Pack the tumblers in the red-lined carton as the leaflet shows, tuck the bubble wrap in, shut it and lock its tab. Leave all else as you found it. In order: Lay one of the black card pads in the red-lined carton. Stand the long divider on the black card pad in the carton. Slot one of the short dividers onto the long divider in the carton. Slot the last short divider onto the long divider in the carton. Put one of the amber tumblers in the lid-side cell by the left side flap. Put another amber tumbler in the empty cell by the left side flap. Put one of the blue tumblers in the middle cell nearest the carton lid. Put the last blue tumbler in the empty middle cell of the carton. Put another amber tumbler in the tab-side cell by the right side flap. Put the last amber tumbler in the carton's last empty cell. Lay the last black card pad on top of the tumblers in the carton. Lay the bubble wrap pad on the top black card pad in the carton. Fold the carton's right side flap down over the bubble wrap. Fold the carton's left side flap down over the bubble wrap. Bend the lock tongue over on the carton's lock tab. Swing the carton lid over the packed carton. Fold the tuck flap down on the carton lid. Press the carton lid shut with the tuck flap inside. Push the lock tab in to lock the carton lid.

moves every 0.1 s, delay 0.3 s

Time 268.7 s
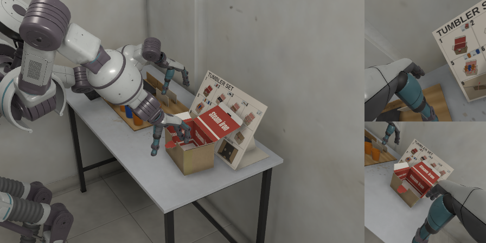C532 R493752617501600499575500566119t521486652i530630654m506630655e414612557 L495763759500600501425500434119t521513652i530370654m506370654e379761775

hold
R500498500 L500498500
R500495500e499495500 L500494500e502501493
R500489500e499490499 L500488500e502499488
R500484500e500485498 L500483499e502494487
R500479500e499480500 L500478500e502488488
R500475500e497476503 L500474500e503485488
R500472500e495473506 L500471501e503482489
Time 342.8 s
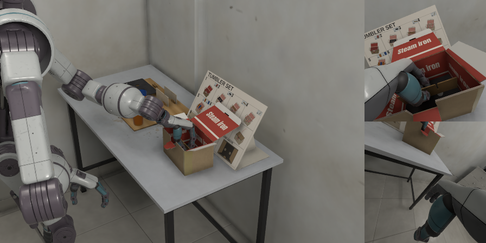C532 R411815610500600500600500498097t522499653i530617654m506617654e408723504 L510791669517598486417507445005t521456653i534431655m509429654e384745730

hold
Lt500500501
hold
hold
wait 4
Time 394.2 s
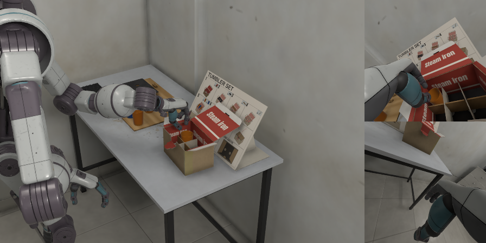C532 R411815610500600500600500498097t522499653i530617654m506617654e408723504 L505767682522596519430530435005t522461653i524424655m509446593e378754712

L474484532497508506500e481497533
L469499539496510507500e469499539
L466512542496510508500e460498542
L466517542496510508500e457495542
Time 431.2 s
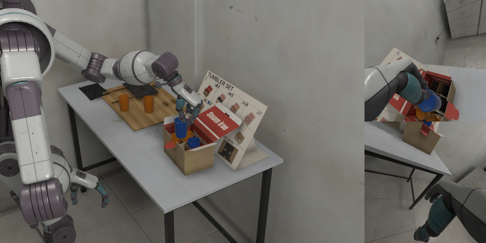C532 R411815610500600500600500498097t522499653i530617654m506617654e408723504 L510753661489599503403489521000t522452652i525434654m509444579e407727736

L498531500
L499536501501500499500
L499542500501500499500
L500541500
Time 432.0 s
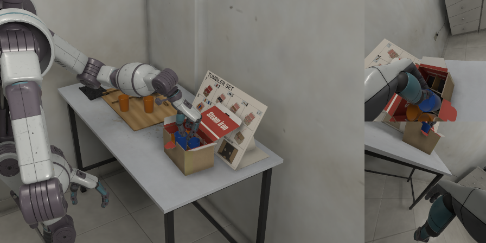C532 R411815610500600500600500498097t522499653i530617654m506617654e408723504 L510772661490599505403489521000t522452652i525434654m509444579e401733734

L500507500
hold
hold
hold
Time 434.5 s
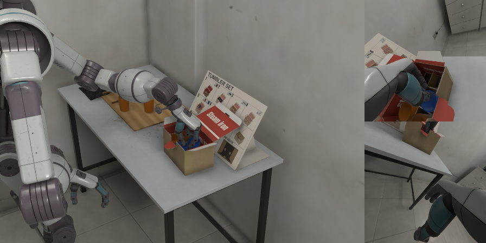C532 R411815610500600500600500498097t522499653i530617654m506617654e408723504 L510780661490599505403490521000t522457653i524426654m509446584e399735733

L500498500t500501500i500499500
L500491500t500502500i499498500m500500503
L500481500m500499501
L500469501t500501500
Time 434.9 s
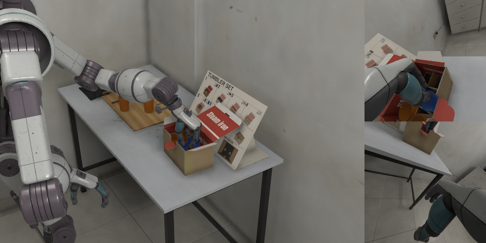C532 R411815610500600500600500498097t522499653i530617654m506617654e408723504 L510780661490599505403489521002t521459653i524425655m508446591e399735733

L499462501
L499458503
L497458508500499500500e510486511
L493462518500497501500
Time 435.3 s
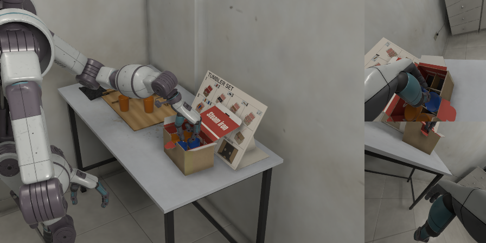C532 R411815610500600500600500498097t522499653i530617654m506617654e408723504 L510771661490599505403490521005t521460653i523423655m508445593e400734734

L489469530500495501500
L484483542500493501500
L481496550500492500500
L479507554499491500500
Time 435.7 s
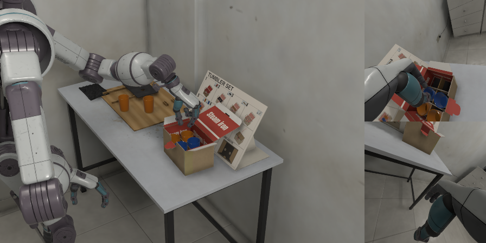C532 R411815610500600500600500498097t522499653i530617654m506617654e408723504 L508756664491599505402490519006t521460653i523423655m508445593e403729739

L479512555499491501500e462501531
L478514555500491501500e461499530
L479514555500491500500e461498528
L478515554500491500500e460499526
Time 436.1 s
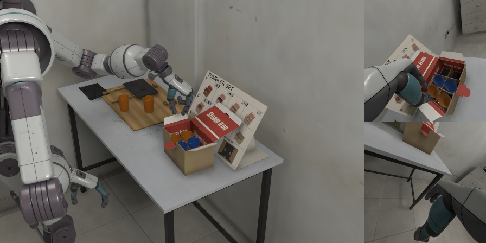C532 R411815610500600500600500498097t522499653i530617654m506617654e408723504 L500753686491600502401490507006t521460653i523423655m508445593e393729750

L479515555500491501500e461497524
L479513555500491501500e461495523
L479513555500491500500e461493522
L478515554500491500500e461493521
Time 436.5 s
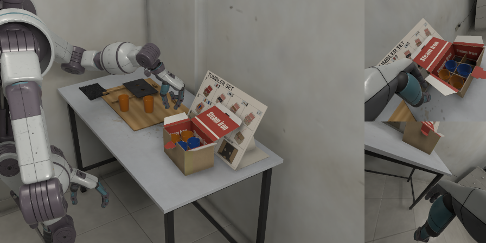C532 R411815610500600500600500498097t522499653i530617654m506617654e408723504 L492759708490599501401490495006t521460653i523423655m508445593e377729762

L478515554500490500500e462492519
L479513554500490500500
L479514555500491500500
L479514555500491500500
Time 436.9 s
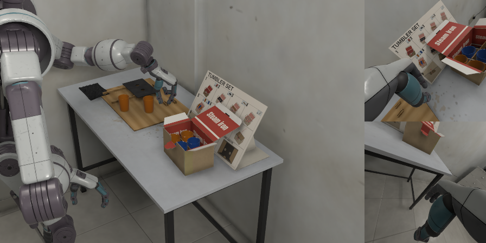C532 R411815610500600500600500498097t522499653i530617654m506617654e408723504 L483764730490599499402490483006t521460653i523423655m508445593e361726771

L479514554500491500500
L480513551500492500500
L481513547500492500500
L485509536500494500500
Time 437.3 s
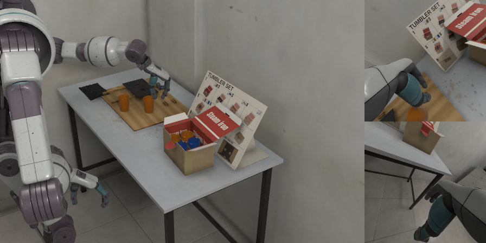C532 R411815610500600500600500498097t522499653i530617654m506617654e408723504 L475770752490599497405490470006t521460653i523423655m508445593e347722778

L490506525500496500500e488491507
L495503512500498500500
hold
hold
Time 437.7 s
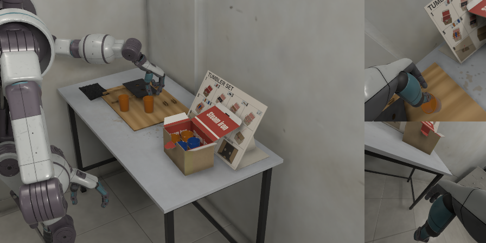C532 R411815610500600500600500498097t522499653i530617654m506617654e408723504 L469774768490599496408489462006t521460653i523423655m508445593e336718781

hold
hold
hold
hold
L501505500
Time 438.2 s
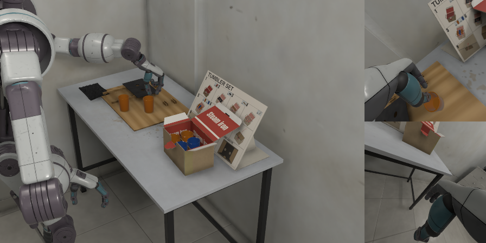C532 R411815610500600500600500498097t522499653i530617654m506617654e408723504 L467775771491599496409489460006t521460653i523423655m508445593e335717783

L501511500
L500517499
L500517500
L500515499
L500512500
hold
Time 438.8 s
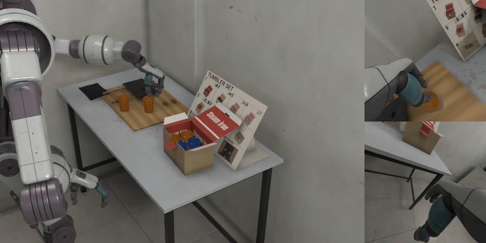C532 R411815610500600500600500498097t522499653i530617654m506617654e408723504 L468778771490599495409489460006t521460653i523423655m508445593e335718782

L500503500
hold
hold
Lt500496500i501504500
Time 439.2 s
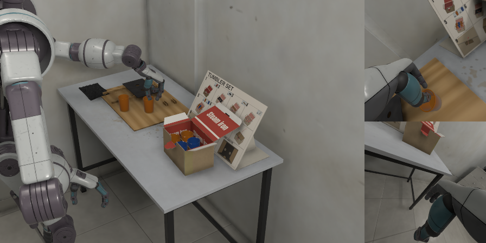C532 R411815610500600500600500498097t522499653i530617654m506617654e408723504 L467783771490599495409489460006t521460653i523423655m508445593e335720780

Lt500494500i501506500
Li501506500
Lt500495500i501506500
Lt500495500i501506500
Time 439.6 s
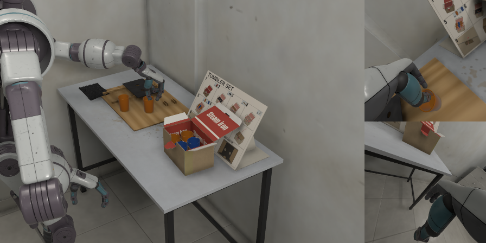C532 R411815610500600500600500498097t522499653i530617654m506617654e408723504 L468783770490599496409489460004t521460653i524424655m508445593e335720780

Lt500495500i500506500
Lt500499499i500502499
L500500500t501495498i501507498m500500499
Lt501489496i502509496m500501496
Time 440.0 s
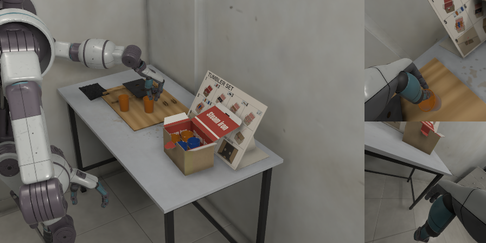C532 R411815610500600500600500498097t522499653i530617654m506617654e408723504 L467783770490599496409489460000t521453654i525431656m508445593e335720780

Lt502484495i502510496
Li501509496m500500496
L500498500t501485495i501508496m500500496
L500491500i501507497m500500496
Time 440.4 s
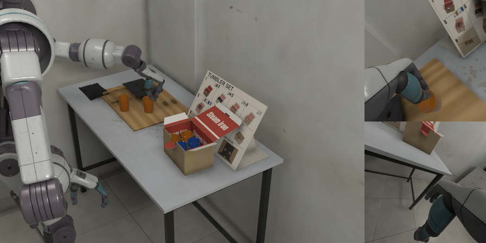C532 R411815610500600500600500498097t522499653i530617654m506617654e408723504 L468783770490599496409489460000t521454654i525436655m508445591e335720780

L500481500t502485495i501507497m501500496
L500469501
L500462500i501507497m500500496
L500458500
